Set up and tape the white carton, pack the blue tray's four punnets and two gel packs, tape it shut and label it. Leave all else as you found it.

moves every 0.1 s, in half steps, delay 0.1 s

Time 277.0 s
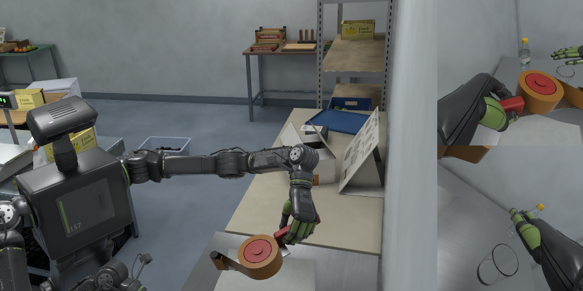C525 R452710431528595486586469459030t555604574i527643596m505653602r482645598l460623585e350708439 L522678479455588488475500597016t513470624i517439625m505440625r487447621l473444608e489662557

Lt505461481i504524490r501503499 B499502501
Lt503461481m501513494r501500500 B497508505
Li503526489 B495516510
R501496508 B492524515
Lr500502498 B488532521
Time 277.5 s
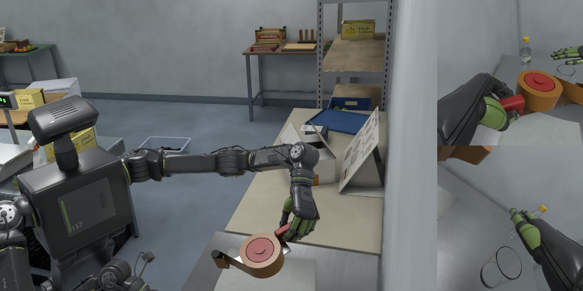C525 R455710435528595487586469460030t555604574i527643596m505653602r482645598l460623585e354708442 L524677483455589488474500597015t516469624i521438626m505440626r488447622l473444608e491662562

B485539525
Lt501462482r500503498 B483545529
Lr501504498 B481550532
B479554535
B479556536
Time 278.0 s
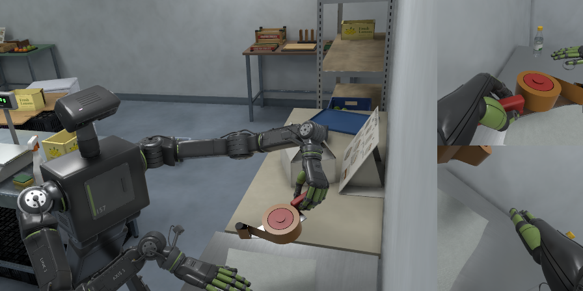C525 R477710466529595490590469469030t555604574i527643596m505653602r482645598l460623585e375708462 L541677521456588484464500593015t516469624i519438626m504440626r488447621l473444608e500662596

L494494501498500502500 B478559538
L496494501 B478558537
B477558537
B478555535
B480551533
